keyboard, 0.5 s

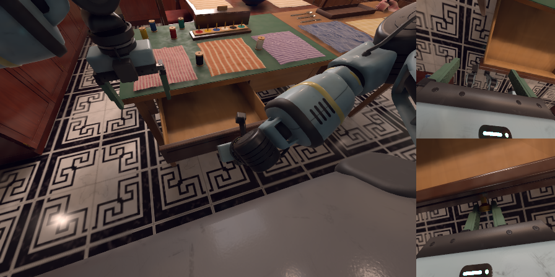R 70 438 240, -15 86 49, 95 0 30, 25. L -165 246 282, 0 100 0, 95 0 30, 110. Base. Camera 1129, 0 84 54, 100 0 0

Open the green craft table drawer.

R> d2 s7 k1 x25
